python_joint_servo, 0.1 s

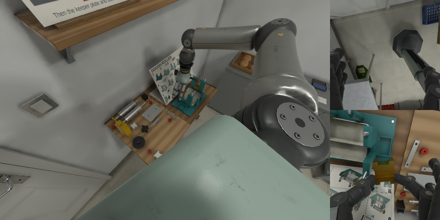R joints 100 68 -114 97 -75 2 2, 486 -446 199, 0 0 -100, -46 89 0, 26, tips 0 -23 144, 23 78 145, 0 21 146, -23 78 145. L joints 21 146 -8 115 -83 57 -166, 294 468 577, 0 -2 -100, 0 -100 2, 126, tips 0 76 145, 23 -74 147, 0 -74 147, -23 -74 147. Torso joints 934. Base. Head -36 56. Camera 111 -42 768, 45 -32 -83, -59 -81 0
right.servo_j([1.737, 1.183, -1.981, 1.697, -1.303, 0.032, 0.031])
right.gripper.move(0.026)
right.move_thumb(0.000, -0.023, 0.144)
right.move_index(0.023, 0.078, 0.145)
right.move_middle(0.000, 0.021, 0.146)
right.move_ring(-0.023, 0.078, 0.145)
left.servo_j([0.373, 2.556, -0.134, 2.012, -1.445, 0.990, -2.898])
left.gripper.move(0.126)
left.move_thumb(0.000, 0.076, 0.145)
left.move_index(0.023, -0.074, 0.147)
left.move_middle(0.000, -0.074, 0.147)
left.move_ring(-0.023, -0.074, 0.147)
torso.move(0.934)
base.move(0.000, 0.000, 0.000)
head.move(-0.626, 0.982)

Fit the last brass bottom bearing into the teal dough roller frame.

right.servo_j([1.711, 1.210, -1.972, 1.618, -1.297, 0.036, 0.112])
right.gripper.move(0.011)
right.move_thumb(0.000, 0.000, 0.135)
right.move_middle(0.000, -0.014, 0.129)
head.move(-0.623, 0.981)
